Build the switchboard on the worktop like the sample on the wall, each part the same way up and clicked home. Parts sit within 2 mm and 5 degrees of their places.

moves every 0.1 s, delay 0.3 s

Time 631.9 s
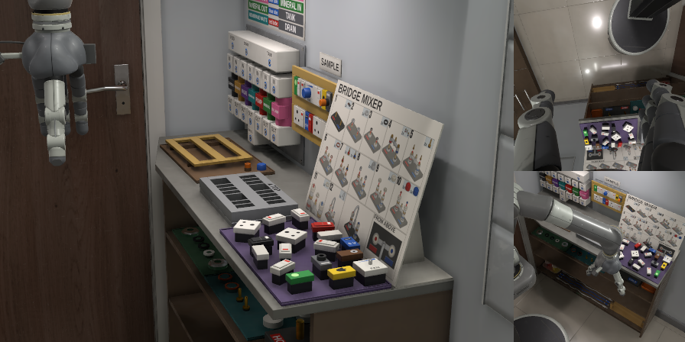C516 R419579576500600500483500599152t500408676i530590678m500590678r470590678e345465624

hold
Ri500503499r500503499
Ri500513494r500513494
Ri500520490r500520490
Ri500528483r500528483
Ri500522485r500522485
Ri500512491r500512491
Ri500506495r500506495
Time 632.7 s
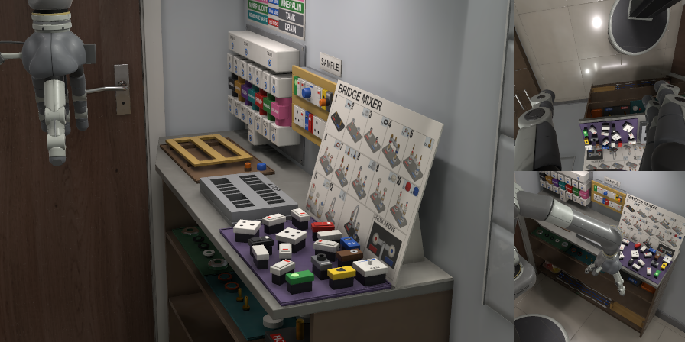C516 R419579576500600500483500599152t500408676i530606671m500590678r470606671e345465624

hold
hold
Ri500502498r500502498 B503500496
B510500485
B519500471
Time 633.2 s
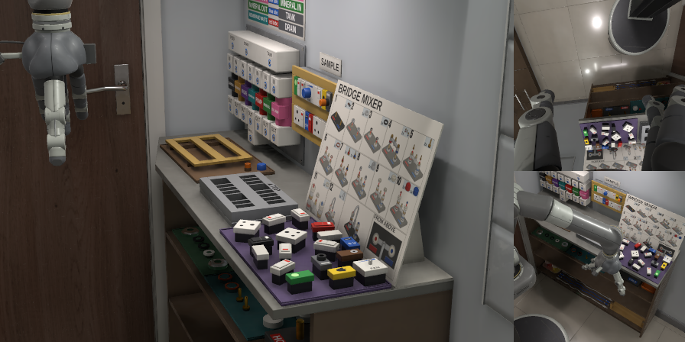C516 R419579576500600500483500599152t500407676i530623659m500590678r470623659e345465624

Ri500503497r500503497 B528499457
R501501499i500503497r500503497 B536498445
B542498437
R500500499 B546497432
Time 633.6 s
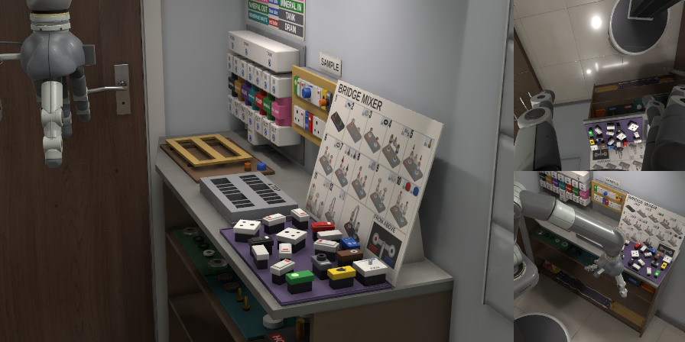C516 R420579571500600500489500599152t500407676i530622659m500590678r470622659e348465624

B548497428
B548497428
B546497432
B541497438
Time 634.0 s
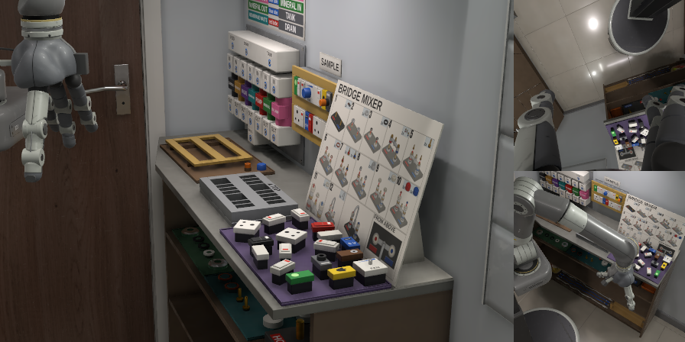C516 R420579554500600500509500600152t500407676i530622659m500590678r470622659e359465620

B535498448
B528498459
B520499471
B510499486
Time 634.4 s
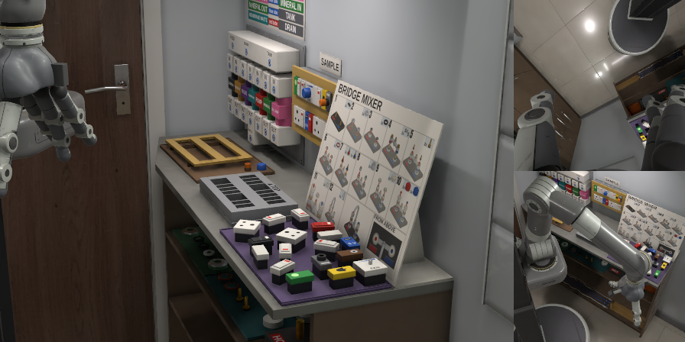C516 R417579536500600500529500596152t500407676i530622659m500590678r470622659e371465613

R500499501
R500499502
hold
hold
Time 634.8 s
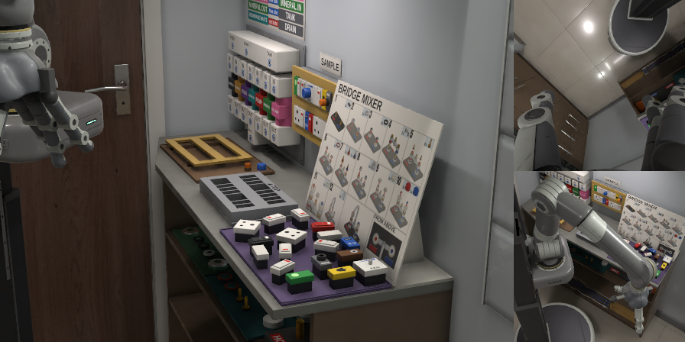C516 R416579530500600500536500593152t500407676i530622659m500590678r470622659e376465609

hold
hold
hold
hold
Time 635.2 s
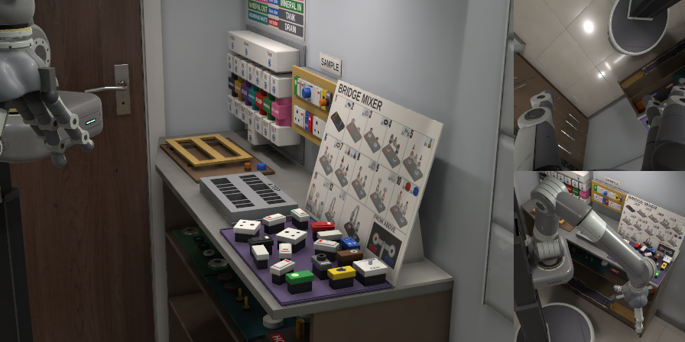C516 R416579530500600500536500593152t500407676i530622659m500590678r470622659e376465609

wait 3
R514505506500509500500t500504500i500503498m500496500r500503498
R528511512500518500500t500512500m500488500
R540516516500524500500
R546518519500529500500t500510499m500490499
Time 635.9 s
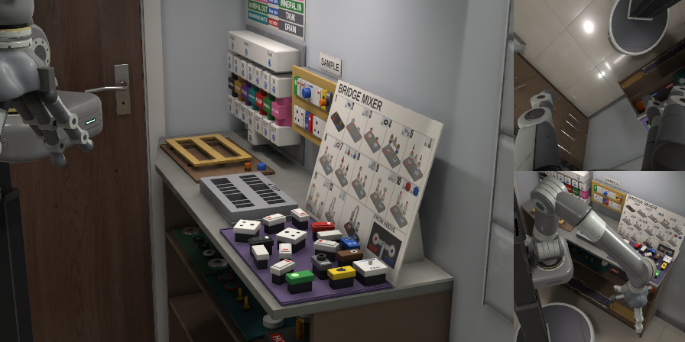C516 R416579530500600500536500593152t500407676i530622659m500590678r470622659e376465609

R548519520500531500500t500508499m500490499
R548519520500531499500t500507500m500489500
R548519520500530499500t500507500m500488500
R548519520500531499500t500507500m500487500
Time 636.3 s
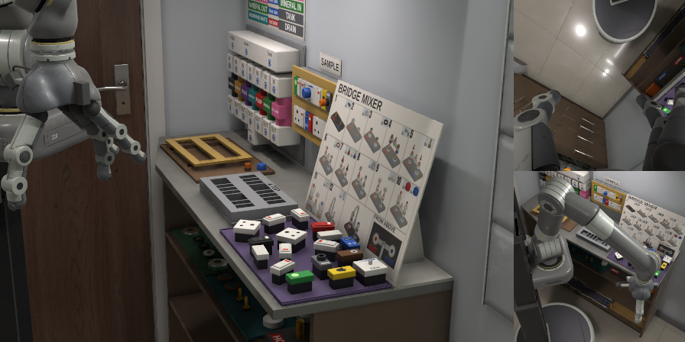C516 R431585537500600500566500575135t500419676i530624657m500577678r470624657e382466606

R548519519500531499500t500507500m500488500
R548518520500531499500t500508500m500488500
R548519520500531498500t500508499m500488500
R548519520500531498500t500509500m500488500
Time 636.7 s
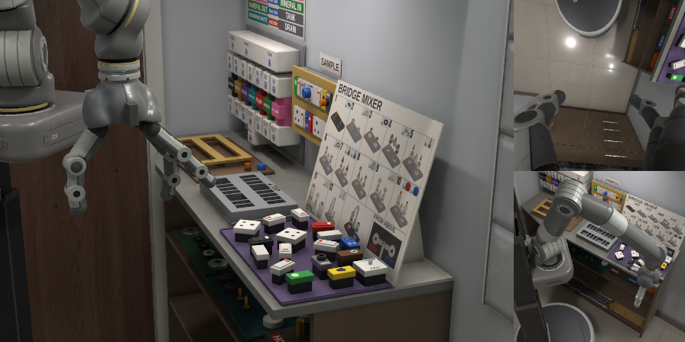C516 R452594546500600500593500537112t500428676i530625657m500563678r470625657e392469601

R548519520499530499500t500509500m500488500
R548518520499530499500t500510500m500488500e534515496
R548518520499531499500t500510500m500488500
R548519519499531499500t500510500m500488500
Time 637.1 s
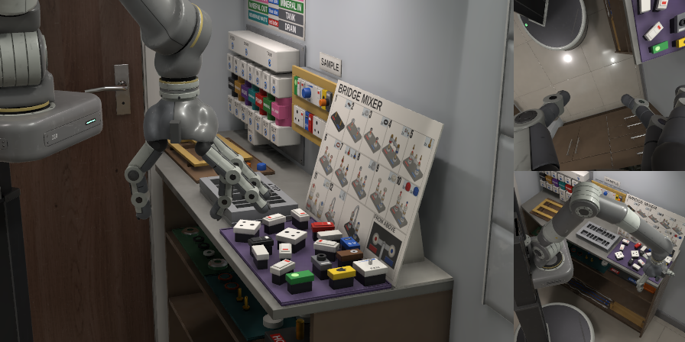C516 R474602555501600500599499490089t500436676i530625657m500548678r470625657e406474597

R549519520500531499500t500511500m500495500
R548519520500531499500t500512500m500495500
R548519519499531499500t500512500m500497500
R548519520498530499500t500512500
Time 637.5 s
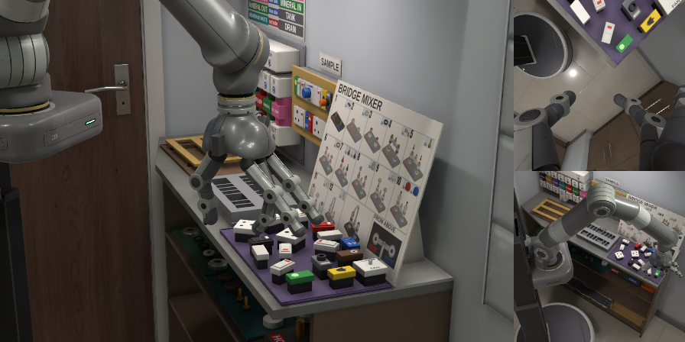C516 R492609563501600499587499451067t500445676i530625657m500536678r470625657e423481597

R548519520498530499500t500512500
R547520519499530498500t500504499i500499501m500493498r500499501
R543523517499528498500t500514496i500494505m500476492r500494505
R535527514499523499500t500503499i500500501m500497499r500500501
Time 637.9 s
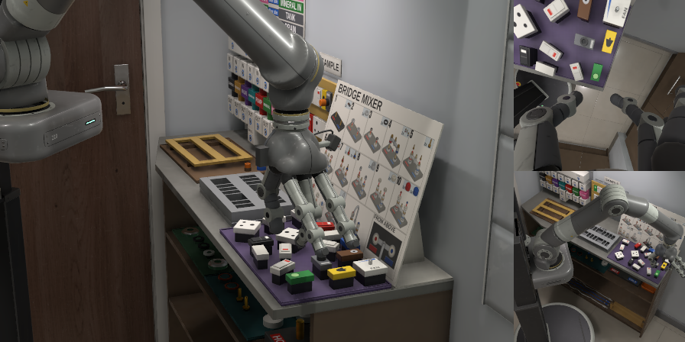C516 R513618572500600498555498416048t500458676i530625657m500530678r470625657e441492601

R521525509500513499500t500514497i500497503m500487496r500497503
R507519502500504499500t500498502i500503497m500514505r500503497
R499509498
hold
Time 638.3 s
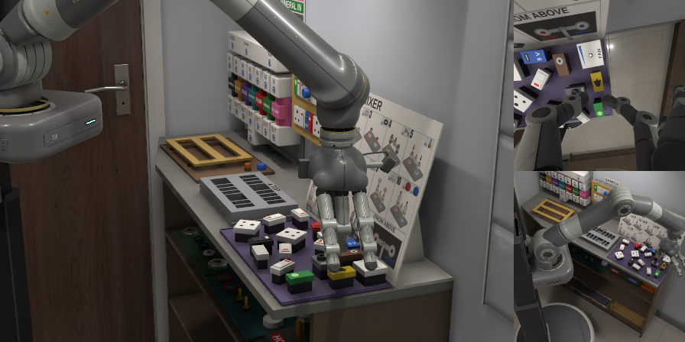C516 R535629581500600497511497401021t500471674i530621660m500515674r470621660e456505608

Rm500505501
Rt500499500
hold
hold
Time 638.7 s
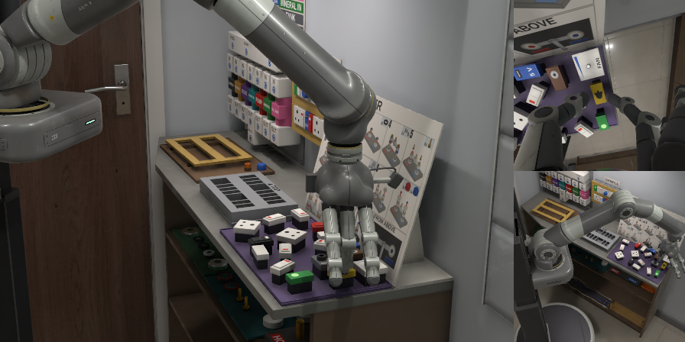C516 R536635581500600497507497400033t500470676i530624657m500527678r470624657e459509608

hold
R500509500t500505500m500494500
R499517499
R500514499t500505500m500494500
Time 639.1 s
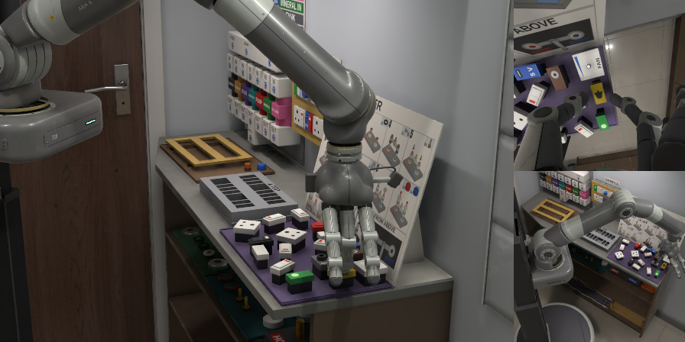C516 R536634581500600497507497400036t500469676i530624657m500528678r470624657e459509608

R500504500t500505500m500495500
Rt500501500m500498499
Rt500510497i500498502m500484494r500498502
Rt500520492i500496504m500469485r500496504
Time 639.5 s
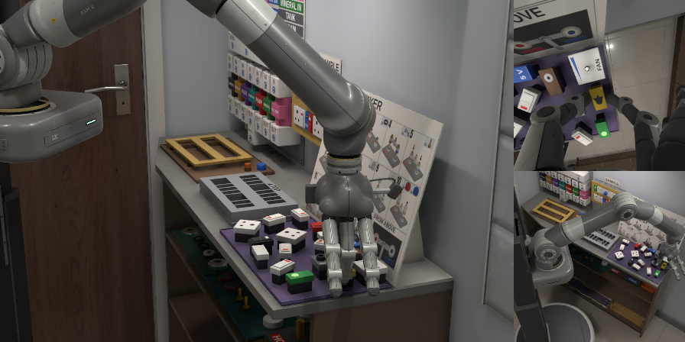C516 R536640581500600497507497400025t500474676i530624657m500522678r470624657e460512607

R500497500t500526488i500493506m500462480r500493506
R500484500t500524489i500492506m500466482r500492506e494491499
R500472500t500522491i500492506m500467484r500492506e491485500
R499478499t500521492i500492506m500468485r500492506
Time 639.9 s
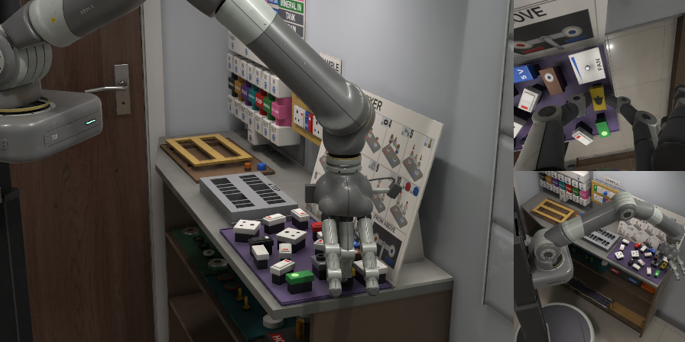C516 R536639581500600497507497400018t500477675i530622659m500518677r470622659e460512607

Ri500492505r500492505
Rt500520492i500492505m500469485r500492505
R501500500t500519492i500492505m500470486r500492505
R499497501500499500500t500518493i500492505m500472487r500492505
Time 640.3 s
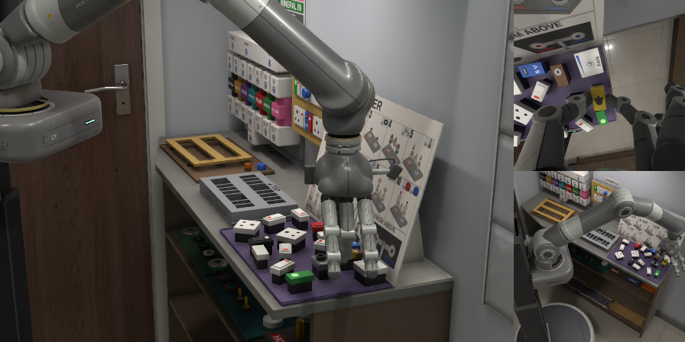C516 R536631581501600496507496400017t500478675i530614665m500518677r470614665e457507608

R491485506500493500500i500492505r500492505
R482474513500485500500i500491504m500473488r500491504
R473479524500472500500t500517493
R467492535500462500500i500496502r500496502
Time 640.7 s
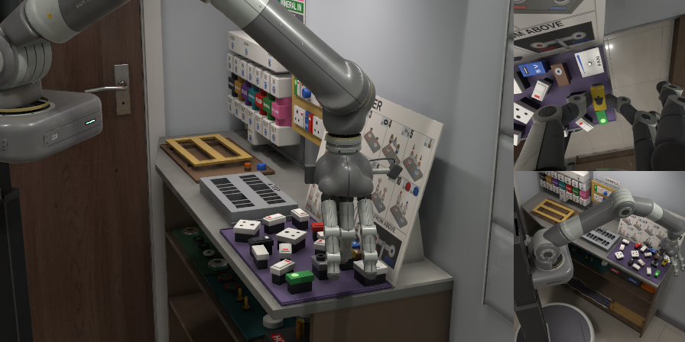C516 R535630582500600497509497400017t500478675i530603672m500519677r470603672e457507608

R468500540500457501500
R471500543500456501500
R473500544500456501500
R475500546501455501500e485487500
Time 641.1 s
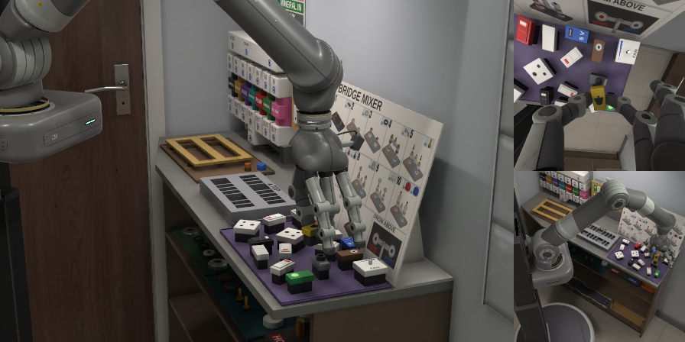C516 R525623591502600497546496411017t500478675i530595676m500519677r470595676e447493610

R479500547501455501500e488490499
R482500546501456501500
R485500548500456501500
R487500549500456501500
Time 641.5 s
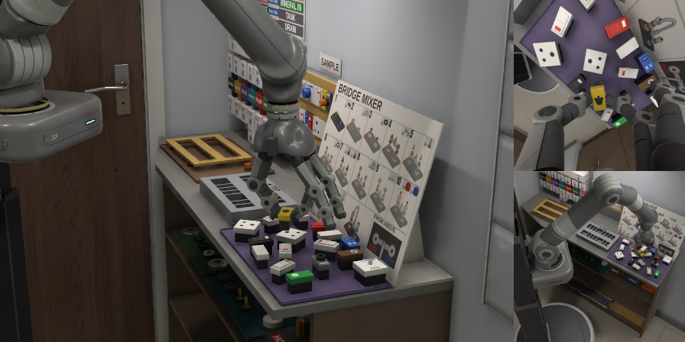C516 R512623613504600499595496469017t500478675i530595676m500519677r470595676e440485611

R490500550501456500500
R493500551501455500500
R496500551500455501500
R498500552500456501500
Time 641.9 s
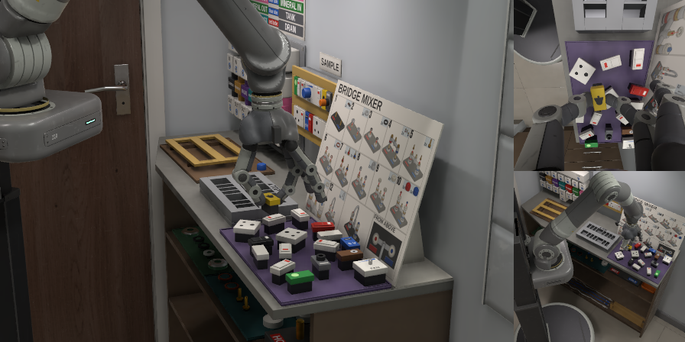C516 R505623635503600501593497536017t500478675i530595676m500519677r470595676e438482614

R502500552501458500500e517513504
R504500550501459500500
R508502547501463500500
R510505541500470500500
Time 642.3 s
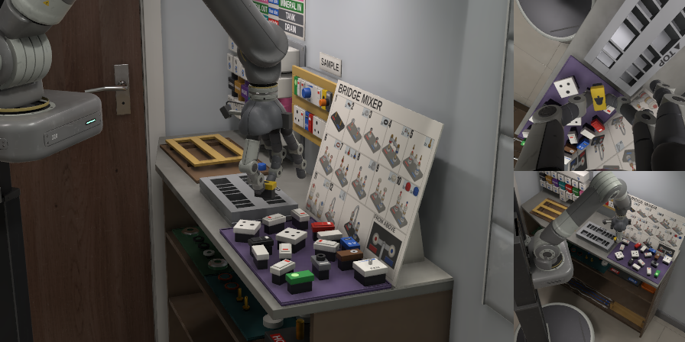C516 R503623657502600502550497587017t500478675i530595676m500519677r470595676e442484617

R508509525500482500500
R504511509501493500500
R501511501
R500509500
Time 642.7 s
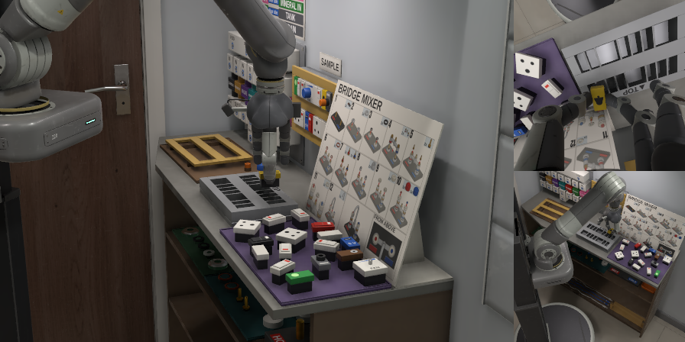C516 R506624675500600503504497600017t500478675i530595676m500519677r470595676e451491621

R500505500500500499500
hold
hold
hold
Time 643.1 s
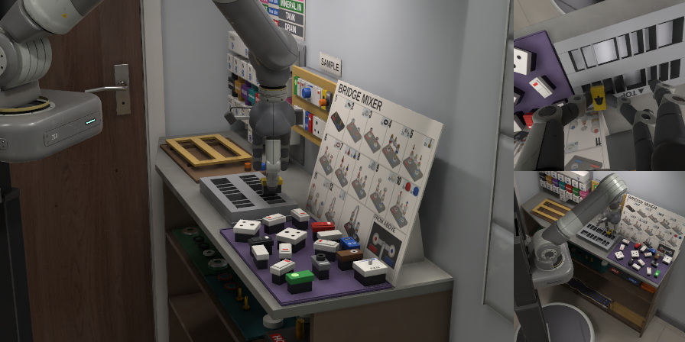C516 R507629678500600504498496600017t500478675i530595676m500519677r470595676e454495622

hold
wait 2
R501501501499493501500
R501502502499487501500
R501501502499490501500
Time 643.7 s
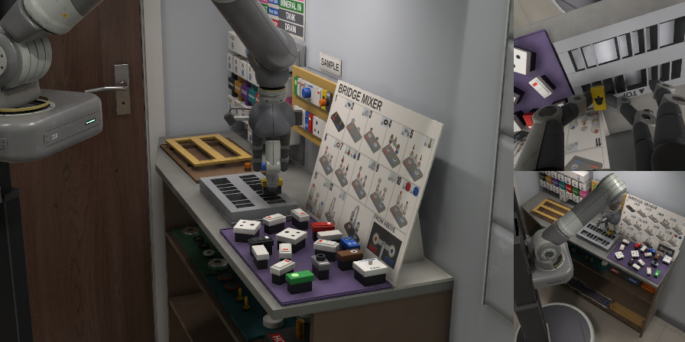C516 R507629678500600504498496600017t500478675i530595676m500519677r470595676e454495622

hold
hold
hold
hold
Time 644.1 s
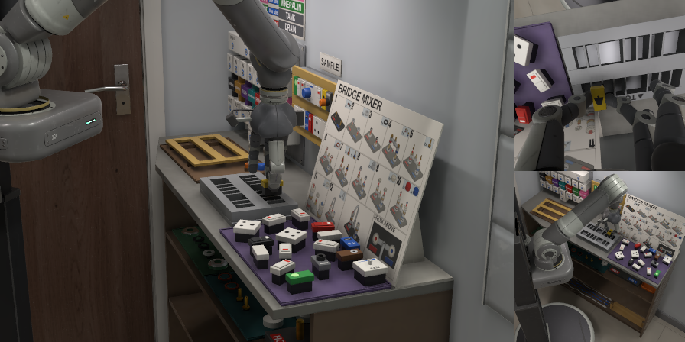C516 R507630678498600502485497599017t500478675i530595676m500519677r470595676e456497623

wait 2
R500503499
R500507499501500500500
R500509499
R500509499m500474489
R500509500
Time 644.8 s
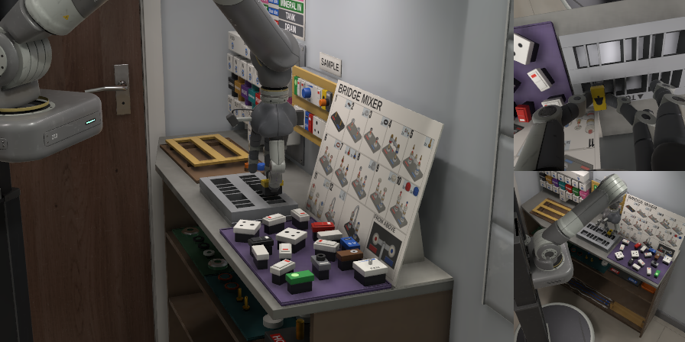C516 R507630678498600502485498599017t500478675i530595676m500519677r470595676e456497623

R500509500
R500506500
hold
R499504500
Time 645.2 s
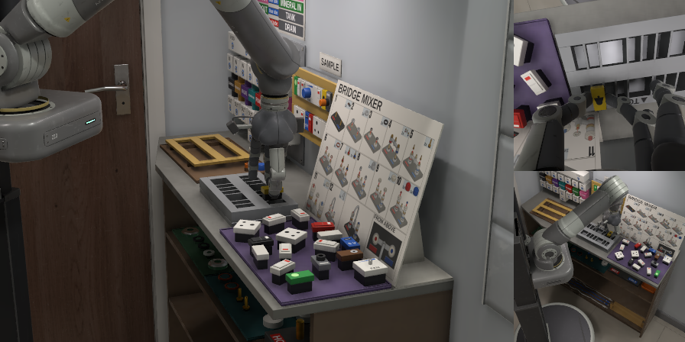C516 R508634678498600503485497599017t500478675i530595676m500519677r470595676e458499623

Rt500517493m500472488
Rt500513495m500479491
R499503500t500504499m500492498
R499502500t500499500m500501500
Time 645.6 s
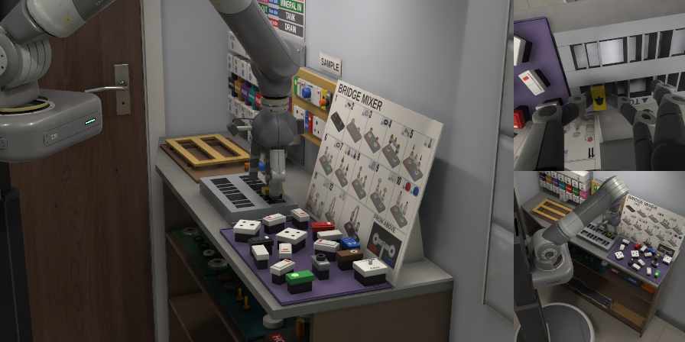C516 R508635678499600503485497599017t500478674i530595676m500519677r470595676e458500623

R499501500t500498500m500502500
R500498500t500497500m500503500
R500489500
R499481500500500499500m500501500
R499485500i500502499m500501500r500502499
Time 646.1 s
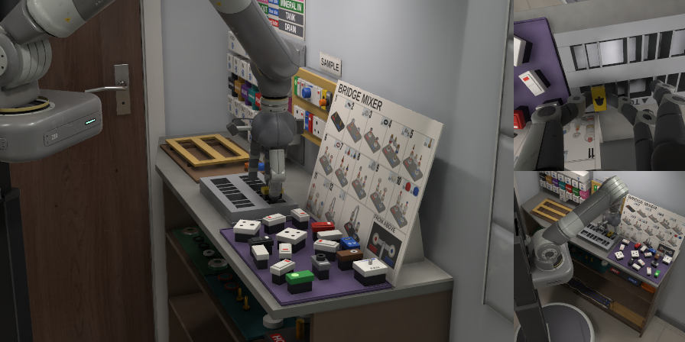C516 R507635678498600503485497599021t500477675i530595676m500521678r470595676e458499623

Ri500514492m500502500r500514492
Rt500499501i500519489r500519489
Ri500522486r500522486
Rt500502501i500519486m500497500r500519486
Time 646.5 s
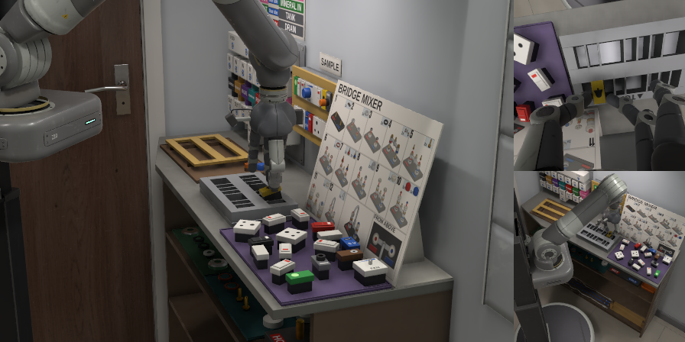C516 R507629678500600503485497599025t500474675i530595676m500523678r470595676e455496622

R499499500t500504500m500496500
R500499500t500504500i500506495r500506495
R500500500t500505500m500496500
R500501500m500496500
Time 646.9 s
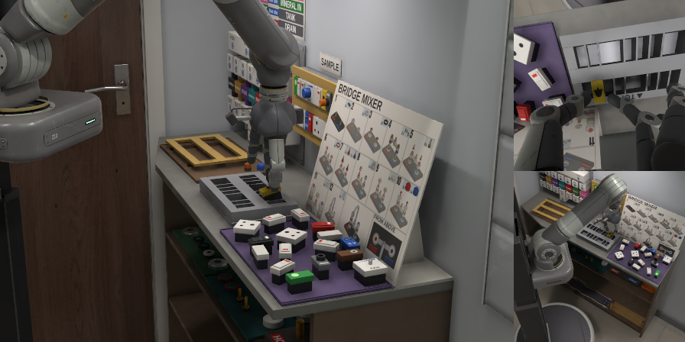C516 R507629678499600503485497599028t500474675i530616664m500524678r470616664e455496622

R500502500t500504500m500496500
Rt500504500m500496500
Rt500504500m500496500
Rt500504500m500496500
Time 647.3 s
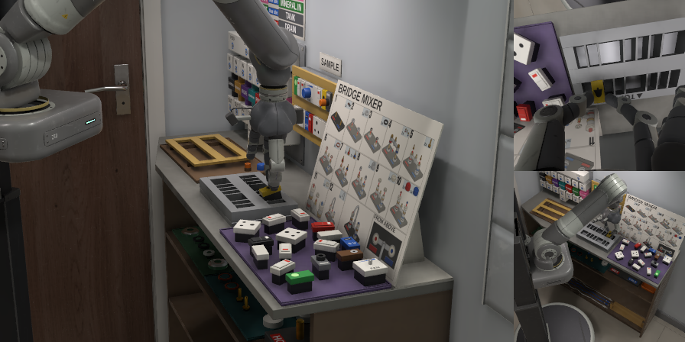C516 R507629678499600503485497599017t500479676i530625657m500519678r470625657e455496623

Rt500504500m500496500
R500501500t500504500m500496500
R500509500t500504500m500496500
R500518499t500504500m500501500e508512497
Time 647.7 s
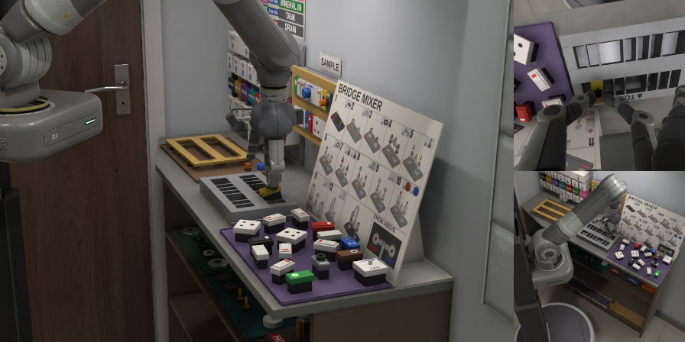C516 R507629678499600503485497599008t500483676i530625657m500514678r470625657e455496623

R500522499t500504498i500499501m500493497r500499501e510514498
R498524500501500500500i500497503r500497503
R498524501t500503499i500495504m500489497r500495504
Rt500505499m500489497
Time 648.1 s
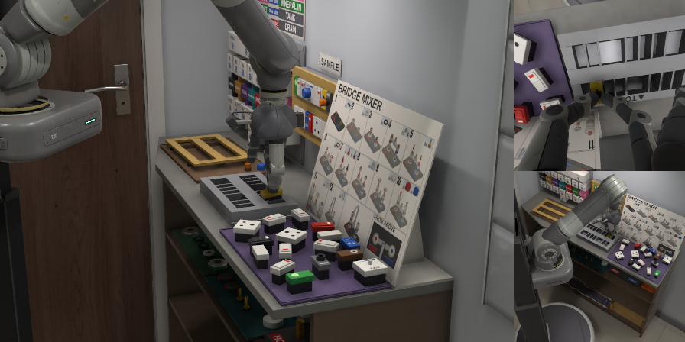C516 R508632678500600503485497599003t500486676i530625657m500513678r470625657e457498622

Rm500486496
Rt500502501i500497502m500490497r500497502
R497515500m500491497
R497507500t500495502i500501500m500498499r500501500
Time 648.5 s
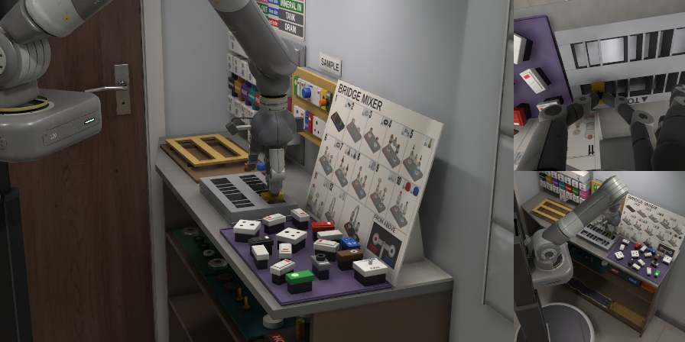C516 R508634678501600503484497599004t500488673i530620661m500515678r470620661e458499623

R497497500t500482503i500505497m500513500r500505497
R498490499t500473502i500506495m500523500r500506495
R498484498500501501500t500475502m500523501
R493483492500507500500t500484500i500503497r500503497
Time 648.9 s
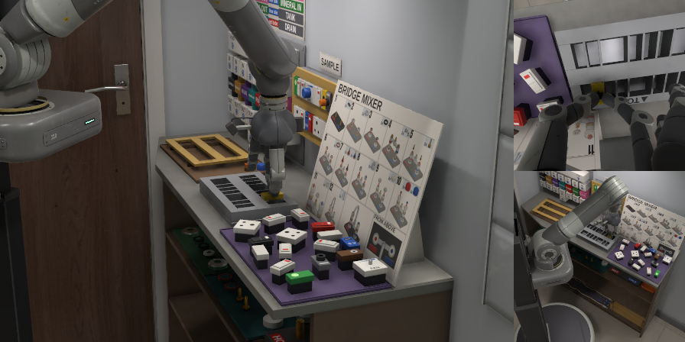C516 R508634678501600503484497599004t500488673i530618663m500515678r470618663e457499622

R487485484501515500500
R482491470501527500500
R481497460501537500500t500499500
R484500458501542500500
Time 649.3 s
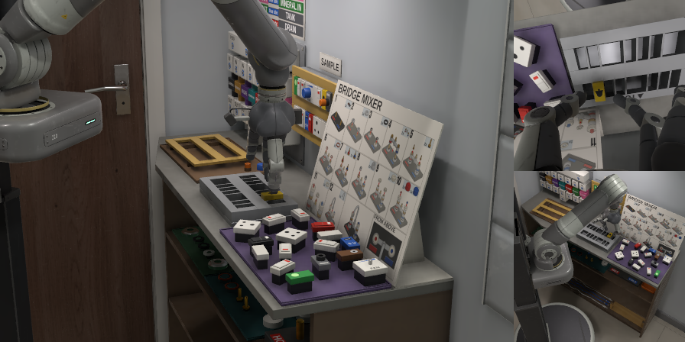C516 R506628677500600503489497599051t500462676i530624658m500537678r470624658e453495621

R488500459501544500500
R493500461501544500500
R498500462501544500500
R504500464500544500500e492494499
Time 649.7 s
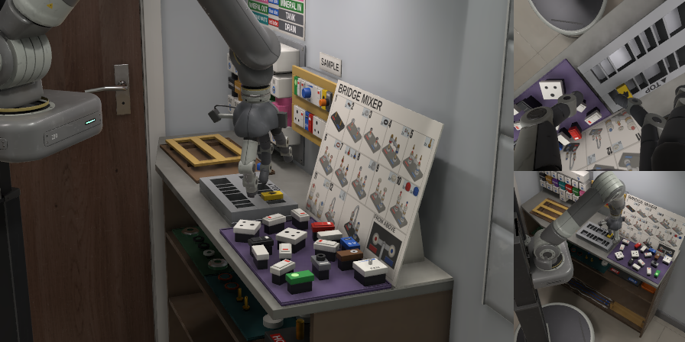C516 R499626661503600504539495592056t500459676i530625657m500538678r470625657e443485617

R508500466500543500500
R513501468500543499500
R518500470499544499500
R524499472499544499500
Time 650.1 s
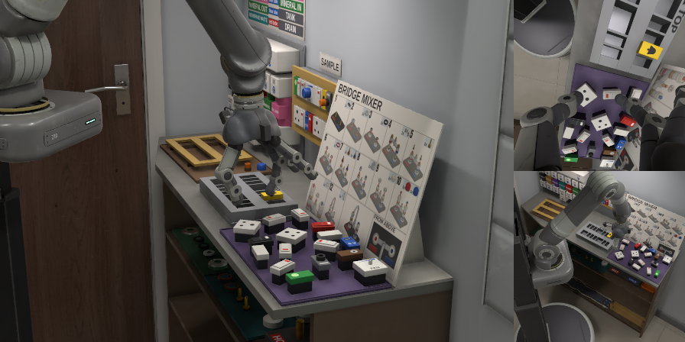C516 R498626644506600503588493546056t500459676i530625657m500538678r470625657e437481616

R527502474499542499500
R527512480499534499500
R524521488499524499500
R515521495499512499500
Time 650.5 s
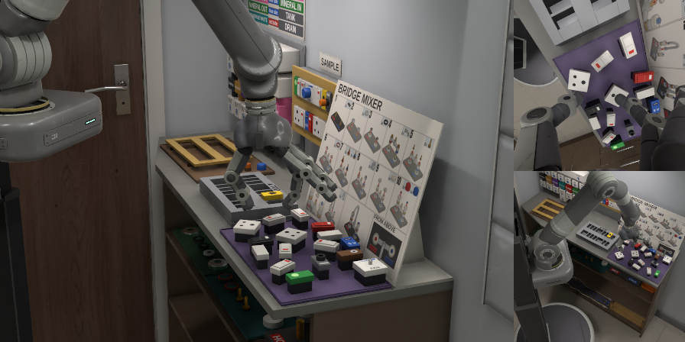C516 R504626632507600499599493489056t500459676i530625657m500538678r470625657e439481619

R505516499500503499500
R500508500500500499500
R499503500
hold
